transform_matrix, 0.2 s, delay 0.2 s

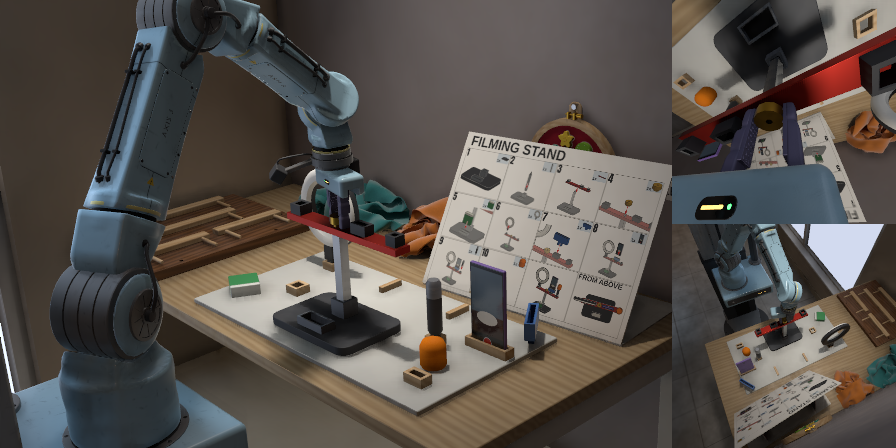R 544 134 204, 0 0 -100, 26 97 0, 28. Base. Camera -407 -1090 738, 58 74 -33, 77 -63 -7
matrix: -0.967 0.256 0.000 0.544 0.256 0.967 -0.001 0.134 0.000 0.000 -1.000 0.204; gripper: 0.028
base: 0.000 0.000 0.000

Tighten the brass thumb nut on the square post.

matrix: -0.426 0.905 0.000 0.552 0.905 0.426 0.000 0.125 0.000 0.000 -1.000 0.204; gripper: 0.000
